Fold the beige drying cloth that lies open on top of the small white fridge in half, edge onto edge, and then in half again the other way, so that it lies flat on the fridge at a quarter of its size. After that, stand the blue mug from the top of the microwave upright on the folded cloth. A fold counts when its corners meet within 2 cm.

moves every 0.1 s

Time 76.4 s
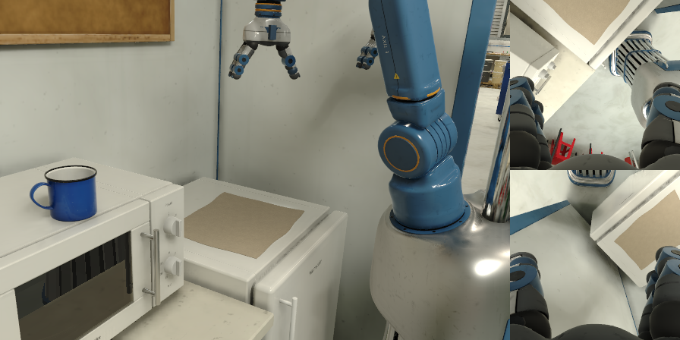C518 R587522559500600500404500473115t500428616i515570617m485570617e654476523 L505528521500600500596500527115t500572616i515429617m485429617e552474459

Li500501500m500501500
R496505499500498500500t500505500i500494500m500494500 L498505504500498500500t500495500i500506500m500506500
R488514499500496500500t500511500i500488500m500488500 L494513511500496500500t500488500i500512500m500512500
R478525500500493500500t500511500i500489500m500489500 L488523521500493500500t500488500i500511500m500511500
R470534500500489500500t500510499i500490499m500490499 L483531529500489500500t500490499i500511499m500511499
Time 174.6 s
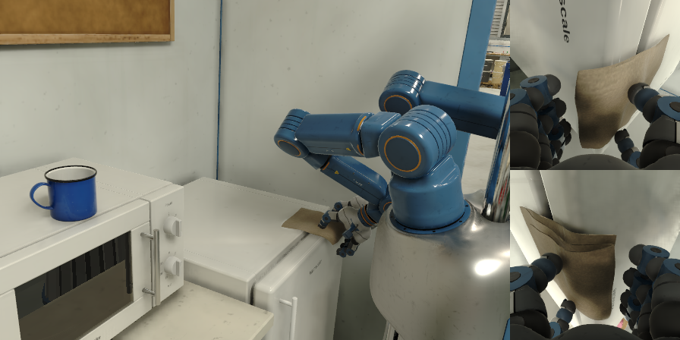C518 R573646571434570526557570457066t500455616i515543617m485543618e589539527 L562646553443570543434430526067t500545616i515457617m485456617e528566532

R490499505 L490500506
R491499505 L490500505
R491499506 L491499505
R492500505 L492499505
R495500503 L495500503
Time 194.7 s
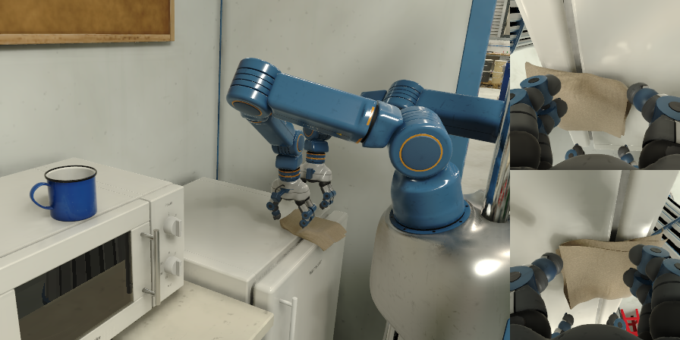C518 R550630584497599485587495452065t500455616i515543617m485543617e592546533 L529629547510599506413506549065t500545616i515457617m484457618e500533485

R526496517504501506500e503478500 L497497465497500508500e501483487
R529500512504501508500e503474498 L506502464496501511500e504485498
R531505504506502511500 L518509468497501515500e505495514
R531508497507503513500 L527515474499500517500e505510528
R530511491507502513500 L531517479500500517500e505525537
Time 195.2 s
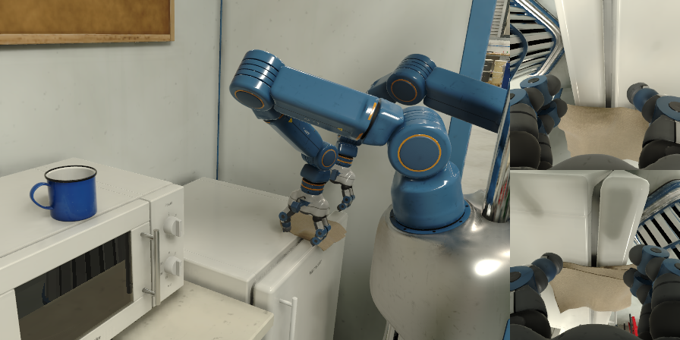C518 R564631588479598494585515449065t500455616i515543617m485543617e595530534 L536633532488599501414489550065t500545616i515457617m484457618e501530488

R528513487507502514500 L529516482502501517500
R524513486507502514500 L523514487505501516500
R522512487507502513500e533485527 L517512492507501515500
R519513487507502513500e522497520 L513512494508501515500
R515515488508502513500e508508512 L511512495510501515500
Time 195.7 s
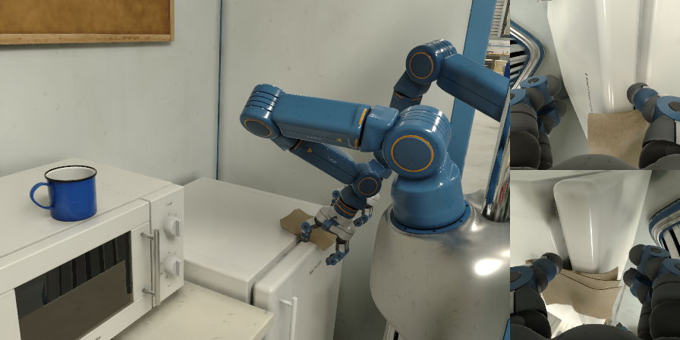C518 R578639581452587508573545449065t500455616i515543617m485543617e610520546 L549641525456589512424457549065t500545616i515457617m484457618e506549509

R511515492509503514500 L509511497511502515500
R510514495509503514500 L507510498511502514500
R508512496508503512500 L506508498510502512500
R506510496507502509500 L505506498508502509500
R503506497505501506500 L502504499504501505500
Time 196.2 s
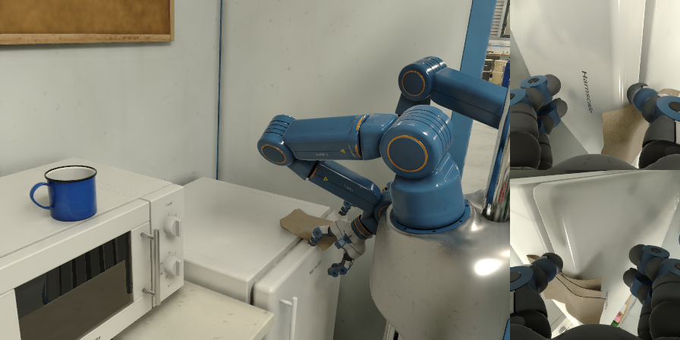C518 R583646578435573522559566454065t500455616i515543617m485543617e608531549 L552646524439574528438434542065t500545616i515457617m484457618e518569522

R501502499 L500501500501500502500
L500500500
hold
hold
hold
R503498506 L503492505t500496499i500504500m500505499
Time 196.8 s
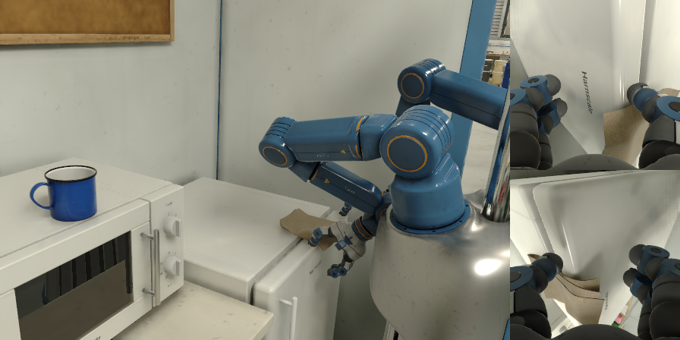C518 R583646578434572522558567454065t500455616i515543617m485543617e607532549 L552646525438574528439433542065t500545616i515457617m484457618e519570522

R508496513 L506484512501500500500t500495499i500505500
R511495518501500499500 L509481519501500499500t500495500i500505500m500505500
R512495519 L512482524502500499500t500495500i500505500m500504500
R511495520501500499500 L516486529503500499500t500498500i500501500m500501500
R511495520 L520490534504500499500t500493499i500506499m500505499
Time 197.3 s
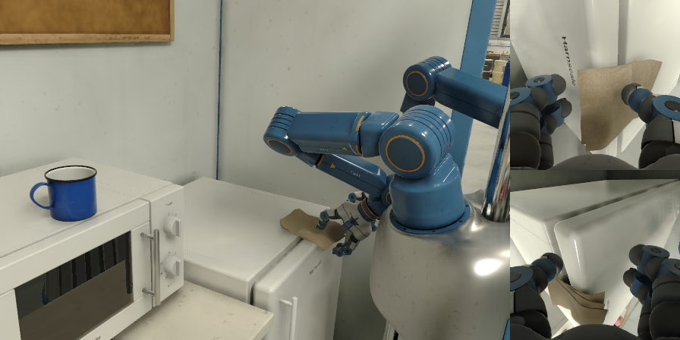C518 R588644589435573524559567455065t500455616i515543617m485543617e612531553 L559637538439573530438432539054t500539616i515462617m484463617e521564526

R510495516501500499500 L522493537504500499500t500499500i500501500m500501500
R507496512 L523494538504500499500t500494499i500505499m500505499
R504498506501500500500 L523495538505500499500t500501501i500500501m500500501
L522495537505500499500
L518496536505500501500
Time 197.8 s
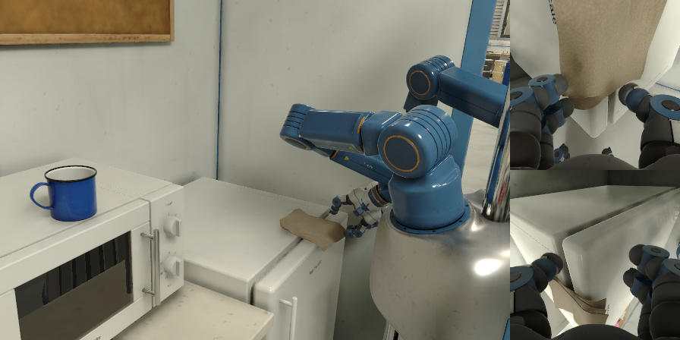C518 R591642593436572524559568456065t500455616i515543617m485543617e615530555 L570634559440571536437430533049t500536616i515464618m484465618e531563535

L514497534506500503500t500501500
L510497530507500506500
L506498526506500507500
L503499521505500506500
L502499517505500505500
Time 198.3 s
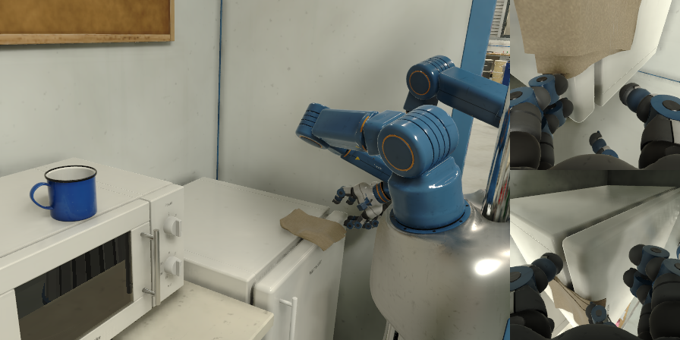C518 R591643593436572524559568456065t500455616i515543617m485543617e615530555 L573633574432560542445420525050t500537616i515464618m484464618e542563541

L501499510503500503500
hold
hold
hold
L501507499
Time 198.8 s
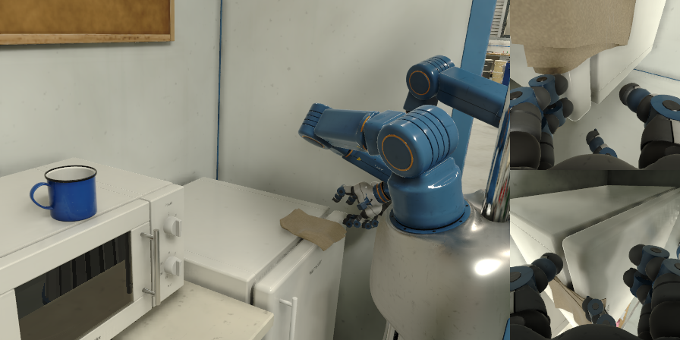C518 R591642593436572524559568456065t500455616i515543617m485543617e615530555 L574634576431558543446419524050t500537616i515464618m484464618e544564542

L501513498
L500515498
L499513499
L498512500
L496510500
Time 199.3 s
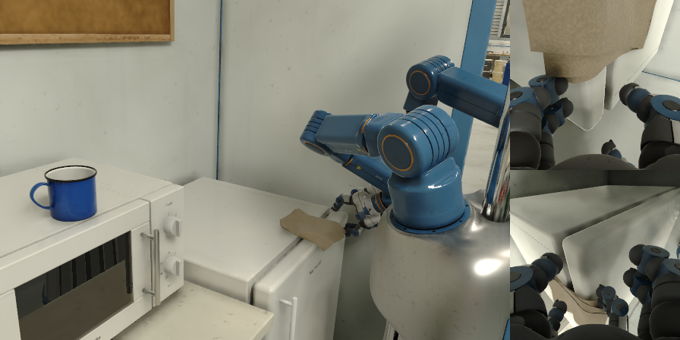C518 R591642593436572524559568456065t500455616i515543617m485543617e615530555 L573641575431558543446419524050t500537616i515464618m484464618e546568542

L495507499
L494504498
L494502496
L495501494
L496499493
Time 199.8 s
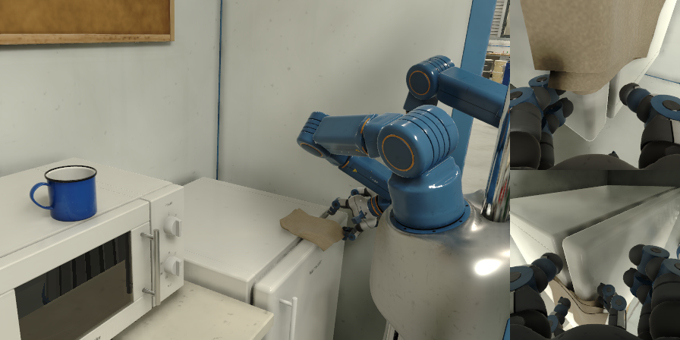C518 R591643593436572524559568456065t500455616i515543617m485543617e615530555 L570643573431558543446419524050t500537616i515464618m484464618e544569541

L496497493
L496495494
L497494494
L497493495499500499500
L497493496498500497500
